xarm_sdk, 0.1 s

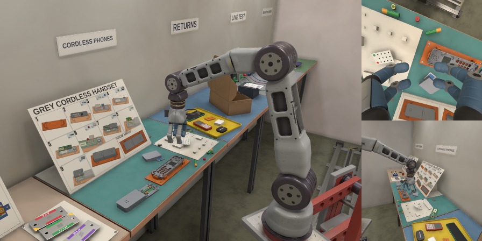R 534 -428 884, -1 0 -100, 67 74 0, 44, tips 18 -30 131, 18 30 130, -18 30 130, -18 -30 131. Base. Camera 1078 524 1467, -46 -79 -41, -87 50 2
arm.set_servo_cartesian([533.9, -427.5, 884.5, -179.7, -0.4, 138.1])
arm.set_gripper_position(299)
arm.move_thumb(18.4, -30.3, 131.0)
arm.move_index(18.4, 30.1, 130.4)
arm.move_middle(-18.4, 30.2, 130.4)
arm.move_ring(-18.4, -30.0, 130.5)
base.move(0.0, 0.0, 0.0)

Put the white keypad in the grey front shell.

arm.set_servo_cartesian([523.3, -435.8, 884.5, -179.8, -0.3, 128.6])
arm.set_gripper_position(298)
arm.move_thumb(18.4, -30.1, 130.9)
arm.move_index(18.4, 30.3, 130.5)
arm.move_middle(-18.4, 30.5, 130.5)
arm.move_ring(-18.4, -30.3, 130.6)
base.move(0.1, 0.0, 0.0)
